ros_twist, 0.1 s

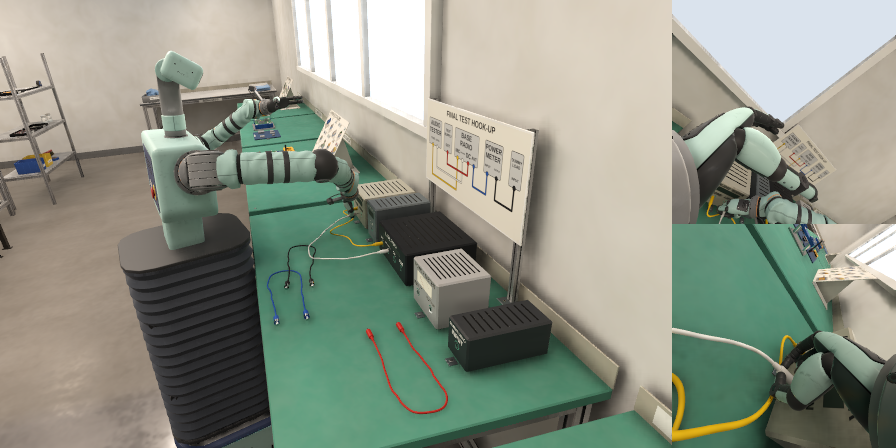R 575 -48 890, 17 -8 -98, 35 94 -1, 0, tips 14 30 90, 15 49 91, 5 38 53. L 467 195 1311, -2 -98 18, -100 2 3, 81, tips 13 10 103, 18 -89 104, 3 -89 105. Base. Camera -135 -1375 1553, 40 82 -42, 88 -46 -7

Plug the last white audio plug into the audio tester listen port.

right_twist: {linear: {x: 0.000, y: 0.000, z: 0.000}, angular: {x: 0.00, y: 0.00, z: 0.00}}
right_gripper: {position: 0.000}
right_thumb: {thumb_x: 0.000, thumb_y: 0.000, thumb_z: 0.000}
right_index: {index_x: 0.000, index_y: 0.000, index_z: 0.000}
right_middle: {middle_x: 0.000, middle_y: 0.000, middle_z: 0.000}
left_twist: {linear: {x: 0.000, y: 0.000, z: 0.000}, angular: {x: 0.00, y: 0.00, z: 0.00}}
left_gripper: {position: 0.081}
left_thumb: {thumb_x: 0.000, thumb_y: 0.000, thumb_z: 0.000}
left_index: {index_x: 0.000, index_y: 0.000, index_z: 0.000}
left_middle: {middle_x: 0.000, middle_y: 0.000, middle_z: 0.000}
cmd_vel: {linear: {x: 0.000, y: 0.000}, angular: {z: 0.00}}
